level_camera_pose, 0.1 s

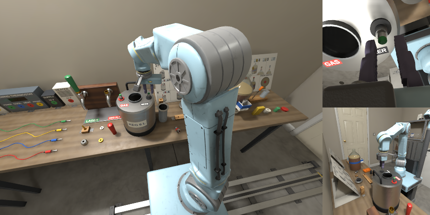R -74 362 455, 2 100 1, 100 -2 -2, 22. Camera 633, 0 73 68, 100 0 0
R481590364502600501600498498022

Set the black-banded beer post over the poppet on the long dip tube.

R487589367
